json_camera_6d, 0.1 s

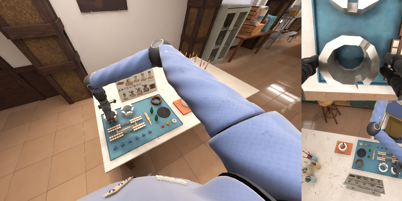R -344 128 865, 1 68 73, 45 65 -61, 121, tips 0 -73 177, 15 71 178, -15 71 178. Base. Head -3 47. Camera 782, 0 -68 -74
{"arm": {"position": [-0.344, 0.128, 0.865], "rotation": [0.895, -0.329, 0.301, 0.446, 0.653, -0.613], "gripper": 0.121, "thumb": [0.000, -0.073, 0.177], "index": [0.015, 0.071, 0.178], "middle": [-0.015, 0.071, 0.178]}, "base": [0.000, 0.000, 0.000], "head": [-0.048, 0.821]}

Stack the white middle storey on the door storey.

{"arm": {"position": [-0.344, 0.128, 0.864], "rotation": [0.895, -0.328, 0.301, 0.446, 0.654, -0.612], "gripper": 0.116, "thumb": [0.000, -0.067, 0.177], "index": [0.015, 0.067, 0.178], "middle": [-0.015, 0.067, 0.178]}, "base": [0.000, 0.000, 0.000], "head": [-0.045, 0.821]}
